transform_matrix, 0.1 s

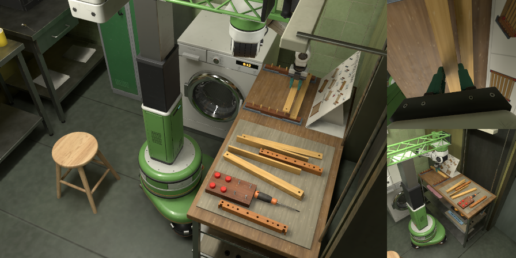R 532 381 941, 0 0 -100, 100 1 0, 33. Base. Camera 673 -1287 2311, -28 62 -73, 91 40 -1
matrix: -0.013 1.000 0.004 0.532 1.000 0.013 -0.002 0.381 -0.002 0.004 -1.000 0.941; gripper: 0.033
base: 0.000 0.000 0.000

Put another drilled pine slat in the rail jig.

matrix: -0.004 1.000 0.004 0.532 1.000 0.004 -0.002 0.388 -0.002 0.004 -1.000 0.933; gripper: 0.000
